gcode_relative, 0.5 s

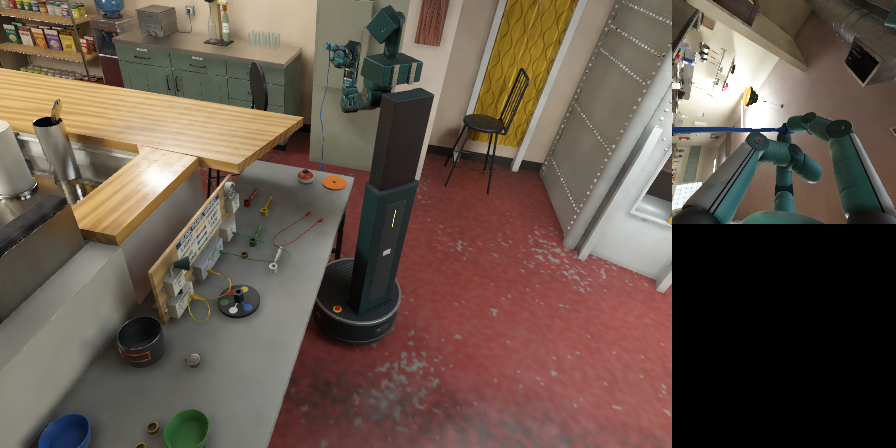R 292 123 780, -42 79 44, 21 -39 90, 20, tips 0 29 103, 11 6 148, -12 7 148. Base. Camera -1275 1151 1269, 64 -47 -61, -54 -84 8

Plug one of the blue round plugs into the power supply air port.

G91 G1 X0.0 Y0.0 Z0.0 A0.0 B0.0 C0.0 S5.3
